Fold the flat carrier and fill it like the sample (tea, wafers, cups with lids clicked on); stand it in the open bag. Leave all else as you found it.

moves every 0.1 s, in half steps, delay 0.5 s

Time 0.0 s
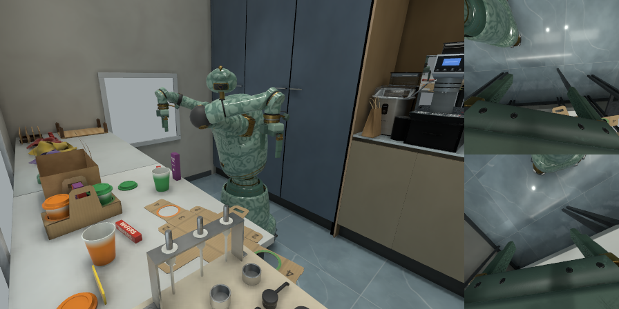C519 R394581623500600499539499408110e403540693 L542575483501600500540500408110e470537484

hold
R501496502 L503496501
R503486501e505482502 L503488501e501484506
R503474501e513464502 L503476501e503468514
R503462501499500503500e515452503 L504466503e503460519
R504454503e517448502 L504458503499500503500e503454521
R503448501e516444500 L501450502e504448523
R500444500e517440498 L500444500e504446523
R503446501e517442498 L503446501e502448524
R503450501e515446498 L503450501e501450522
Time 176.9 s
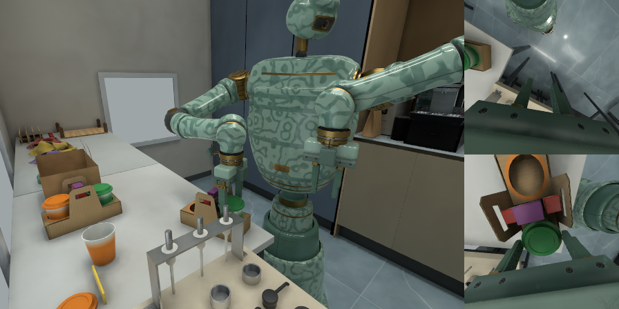C519 R500588403500600500550500586078e452537458 L557566376500600500588500452036e620483357

R500498500
R500496500
hold
hold
hold
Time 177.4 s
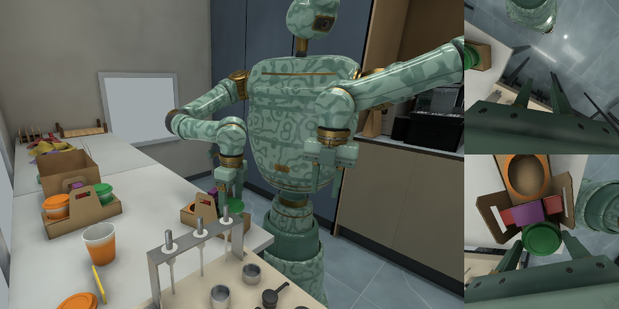C519 R500589403500600499551500586079e453538458 L557566376500600500588500452036e620483357

hold
R501500502500500500509
hold
R501498502501502502500
R500496500
R500490500
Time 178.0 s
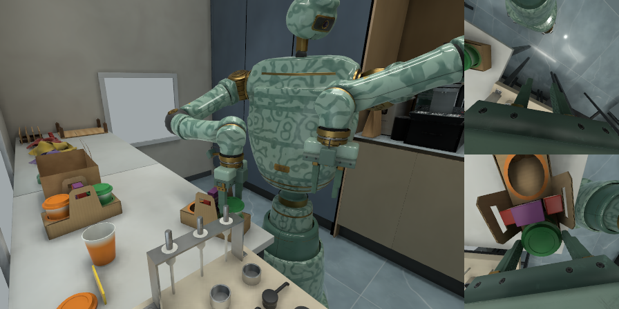C519 R500589403500600500550500586078e453538458 L557566376500600500588500452036e620483357

R500482500
R500478500
R501480502
R501488502
R500494500
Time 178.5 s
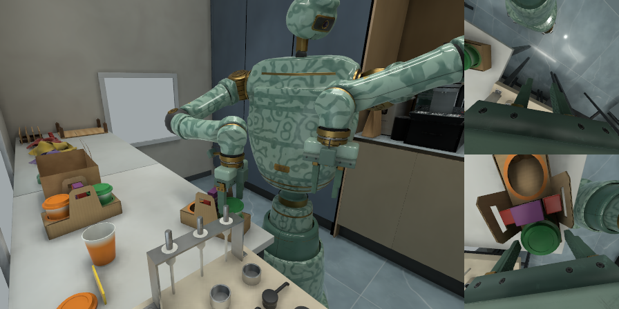C519 R500589403500600500551500586087e453537457 L557566376500600500588500452036e620483357

hold
hold
R501500502500500500497
R501500502500500500496
hold
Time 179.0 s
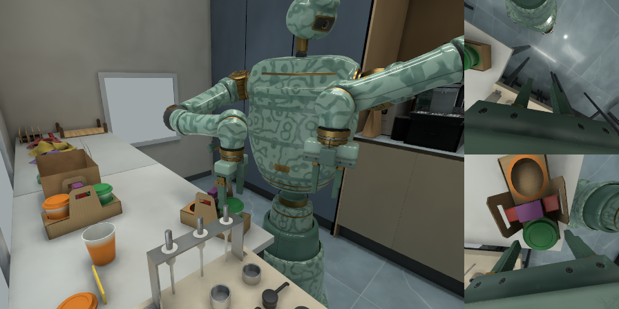C519 R500584403500600500551500586087e452534457 L557566376500600500588500452036e620483357

R500498500500500500497
hold
R500500500500500500497
R501500502
R501500502500500500497
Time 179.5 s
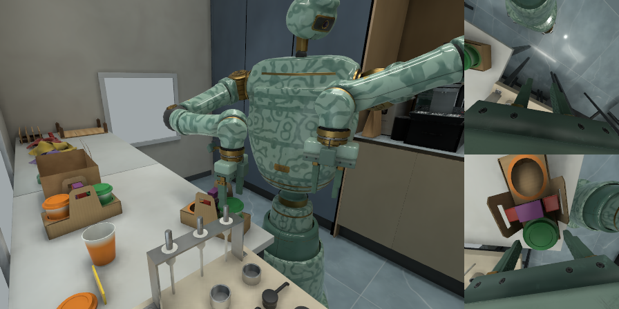C519 R500584403500600500551500586083e452534456 L557566376500600500588500452036e620483357

hold
R500498500500500500497
hold
R500498500500500500497
R501500502
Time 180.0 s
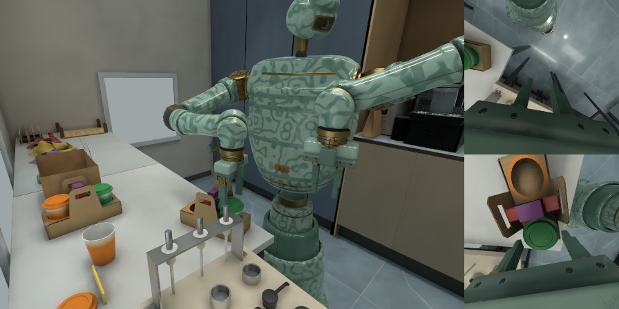C519 R500584403500600500551500586074e452534456 L557566376500600500588500452036e620483357

hold
R501500502500500500497
hold
R500498500500500500497
hold
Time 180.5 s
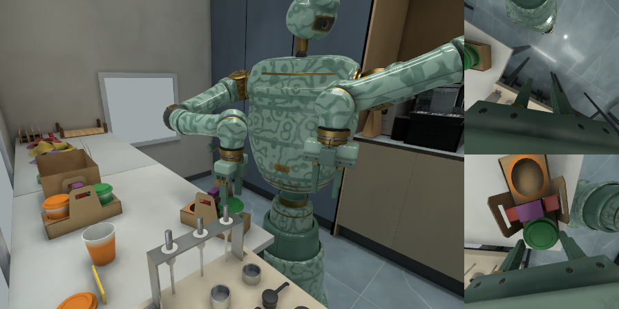C519 R500584403500600500551500586068e452534456 L557566376500600500588500452036e620483357

R500500500500500500497
hold
R501500502500500500497
hold
R500498500500500500497
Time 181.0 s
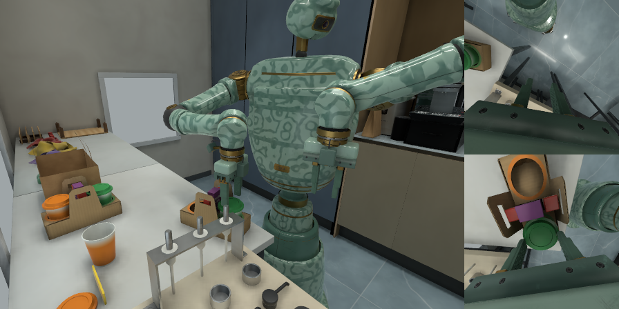C519 R500584403500600500551500586062e452534456 L557566376500600500588500452036e620483357

hold
R500498500500500500497
hold
R501500502500500500497
hold
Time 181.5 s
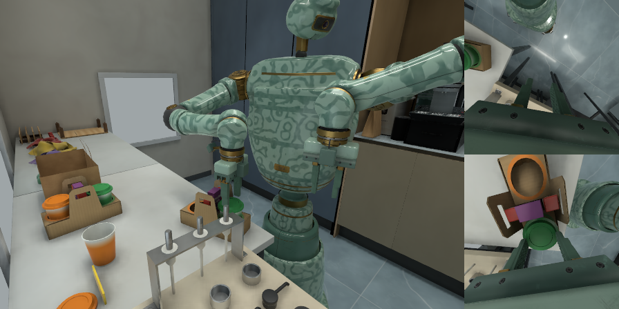C519 R500584403500600500551500586053e452534456 L557566376500600500588500452036e620483357

R501500502500500500497
hold
R500500500500500500497
R500502500
R500506500500500500497
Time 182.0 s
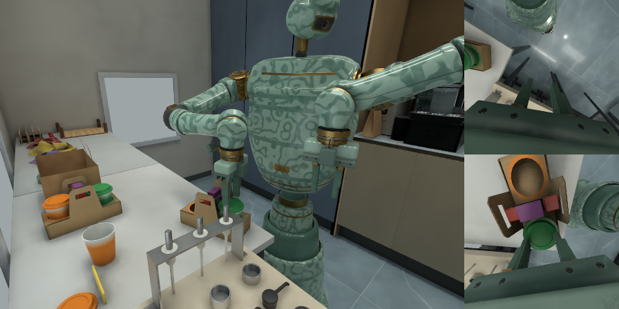C519 R500584403500600501551500586047e452534456 L557566376500600500588500452036e620483357

R501510502
R501512502500498500497
R501510502
R499512503500500500500
hold
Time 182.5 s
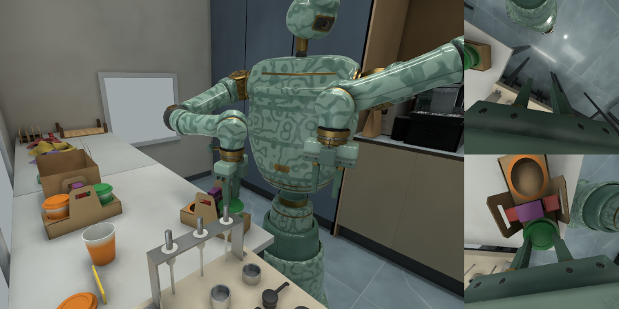C519 R500585403500600501551500586038e452534456 L557566376500600500588500452036e620483357

hold
hold
hold
R499514503
R498516501
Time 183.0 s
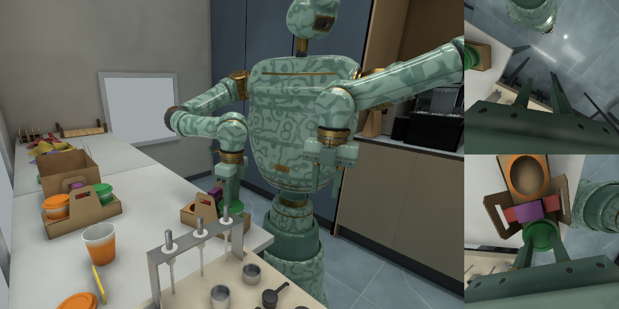C519 R500586403500600500551500586036e452535457 L557566377500600500588500452036e620483357

hold
R499516503
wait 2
R498504501
R498488501
R498462501
R501440502
R501446502
R500462500e497478495
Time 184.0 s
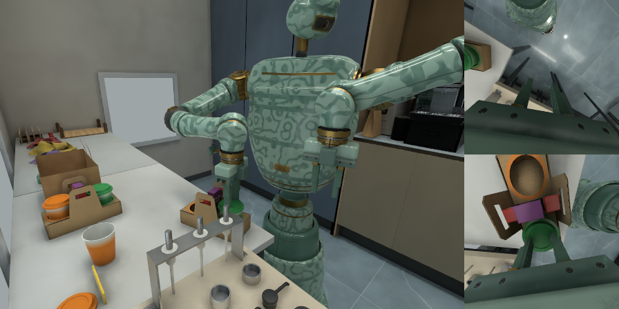C519 R500587403500600500551500586036e452536457 L557566377500600500588500452036e620483357

R500482500
hold
hold
B500500501
B499497509
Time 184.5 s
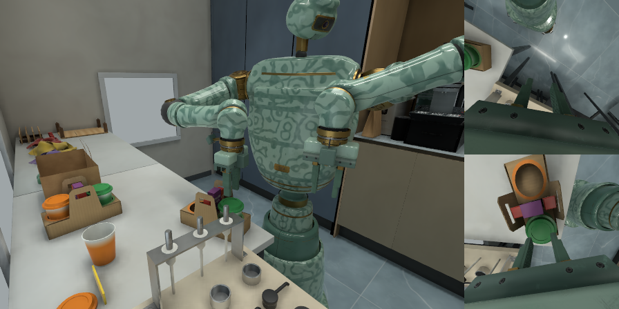C519 R500577403500600500551500586035e451528455 L557566377500600500588500452036e620483357

B498491524
B498484541
R499498503 B497479554
B497476563
B497474568
B497474569
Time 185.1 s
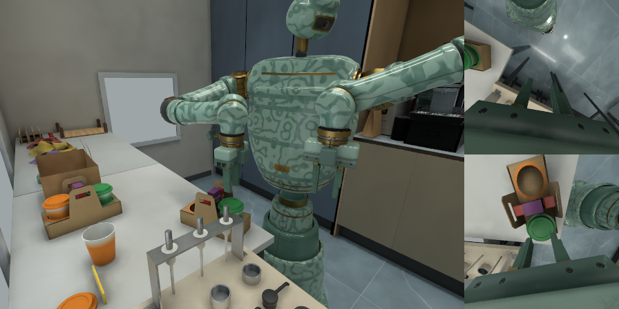C519 R500575403500600501550500587035e451527454 L558566377500600500588500453036e621483358

B497476563
B497480552
B498485539
B499492522
hold
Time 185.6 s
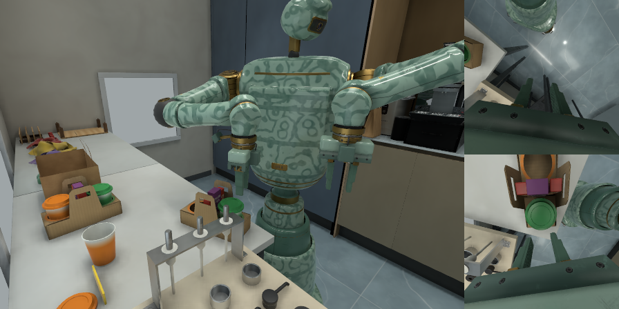C519 R509575398500600501532500595035e449527438 L570566384500600500596500471036e636483378

hold
hold
hold
R485494497500510500500
R466486492500524500512
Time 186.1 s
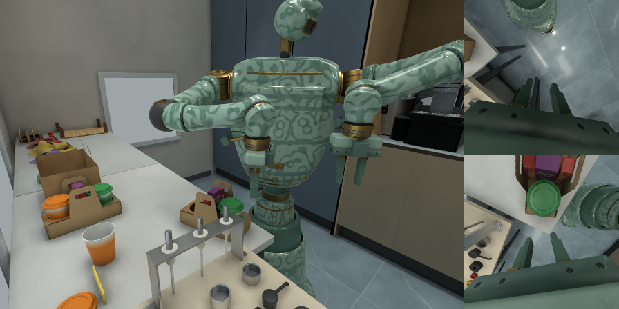C519 R516575395500600500515500599035e451527424 L579566392500600500599500488036e645483398

R437478485500546500500
R408474478500566500512
R387478473500580500500
R376486470499588503512
R371492469499592503500e444482552
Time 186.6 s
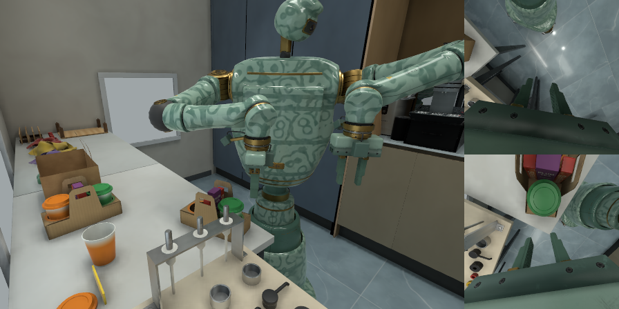C519 R515574395500600500517500598035e450526425 L579566392500600500599500488036e645483398

R369496470501594502512
R369500470500594500500
R371500469499592503510
R371502469499592503500
R372504468499592503505
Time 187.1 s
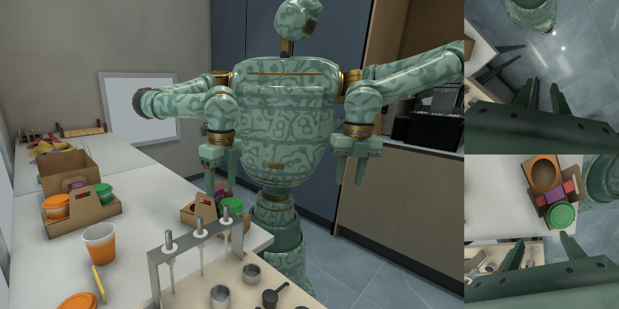C519 R490569388500600500572500570071e435518434 L579566392500600500599500488036e645483398

R373512469499590503500
R376524470499588503500
R392546475499576503500
R413560479499562503500
R444552485499542503500
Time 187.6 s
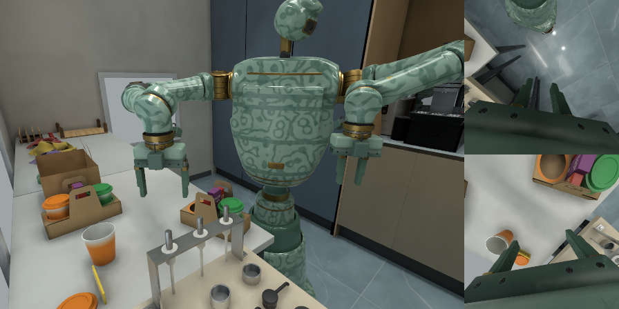C519 R455569380501600501599499489093e425514445 L579566392500600500599500488036e645483398

R469534490498524501500
R488518495498510501500
hold
hold
hold
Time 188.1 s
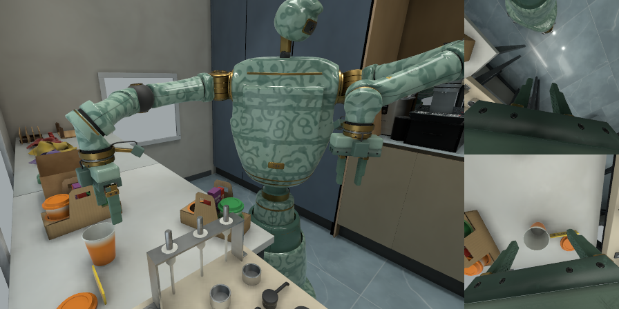C519 R424578372501600501565500424098e426517444 L579566392500600500599500488036e645483398

hold
hold
R494512506
R489524509
R491536509
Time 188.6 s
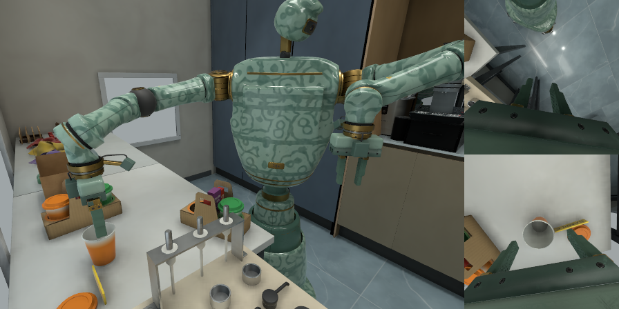C519 R420582371500600500556500417098e428519442 L579566392500600500599500488036e645483398

R496540505
R499538503
R501528502
R501516502
hold
hold
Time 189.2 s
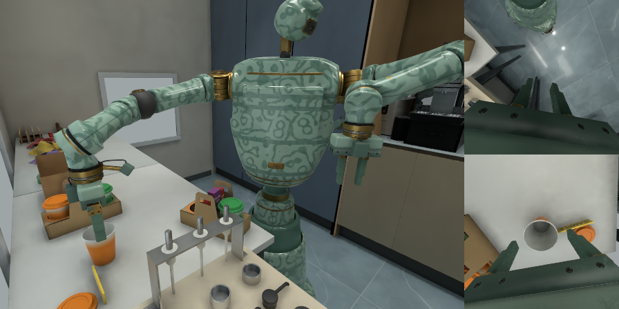C519 R418587372500600500556500417098e428521443 L579566392500600500599500488036e645483398

R500498500498500501478
hold
R499498503500500500500
hold
R500498500
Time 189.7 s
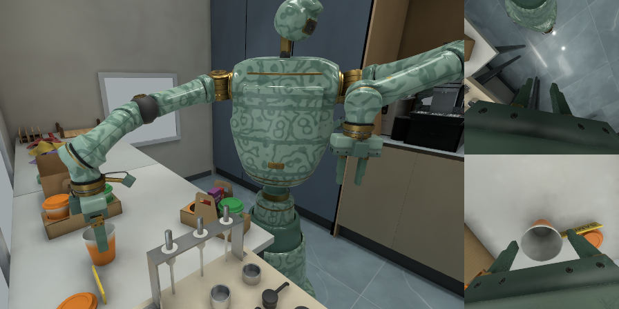C519 R418594372500600500556500417098e429524442 L579566392500600500599500488036e645483398

hold
hold
hold
R501500502500500500497
hold
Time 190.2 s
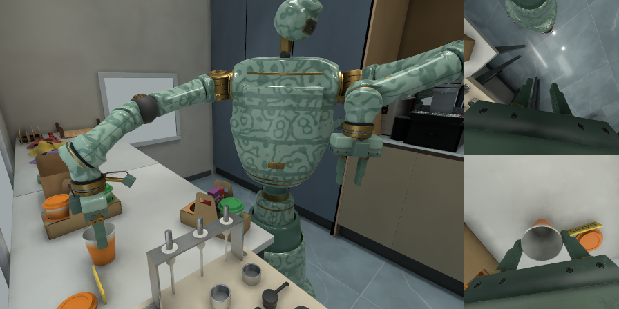C519 R418594372500600500556500417076e429524443 L579566392500600500599500488036e645483398

R500498500500500500497
R500498500
R500498500500500500497
hold
hold
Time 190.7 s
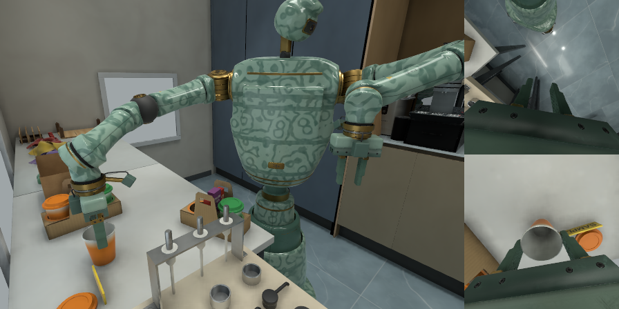C519 R418594372500600500556500417073e429524442 L579566392500600500599500488036e645483398

hold
R501484502
R502464504500498500500
R508442514500492500497
R522430531500482500496
R542432559500464500509
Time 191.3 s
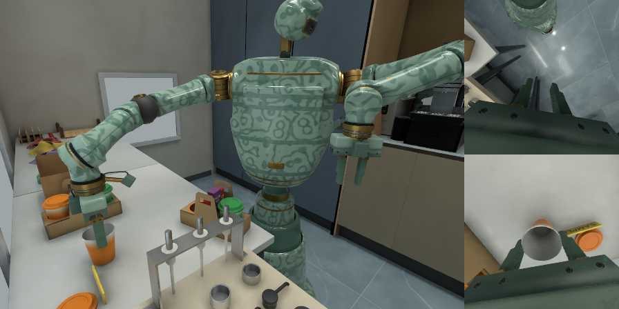C519 R418594372500600500556500417068e429524442 L579566392500600500599500488036e645483398

R562444587502448499497
R575466603501436497500
R581486606501428497497
R584496602504424498500
R556498565504450498497
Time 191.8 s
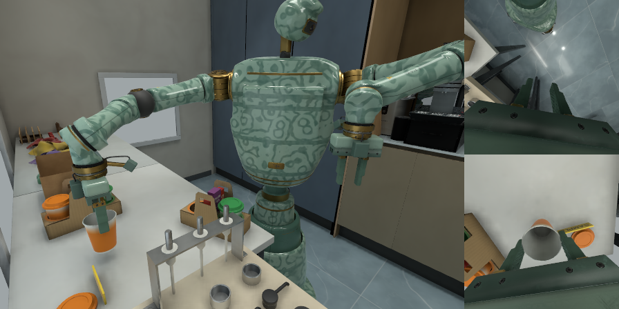C519 R420583375500600499561500421066e424519447 L579566392500600500599500488036e645483398

hold
R502502504504498498497
R500502500502500499500
R501500502500500500497
hold
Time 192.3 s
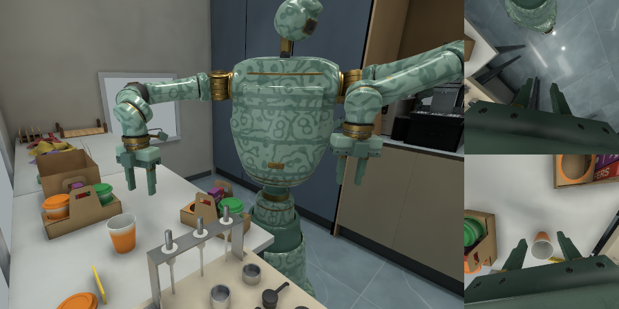C519 R440575401499600499595501468060e414516468 L579566392500600500599500488036e645483398

R501500502500500500497
R500500500
R500498500500500500497
hold
R501498502500500500497
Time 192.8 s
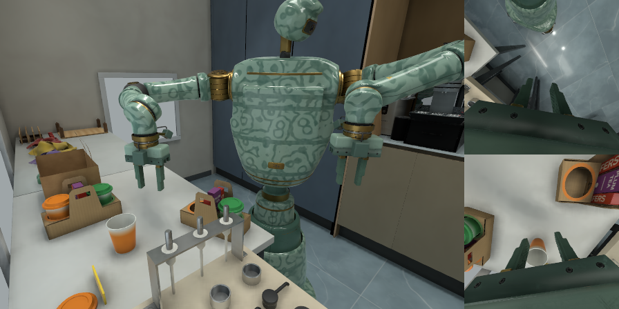C519 R442575403500600500597500476051e414516469 L579566392500600500599500488036e645483398

hold
R500500500500500500497
hold
R500500500500500500497
hold
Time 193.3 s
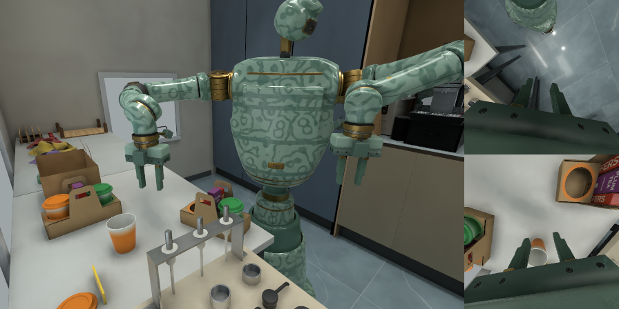C519 R442575403500600500597500476045e414516469 L579566392500600500599500488036e645483398

R501498502500500500497
hold
R498500501500500500497
R498500501
R501500502500500500497
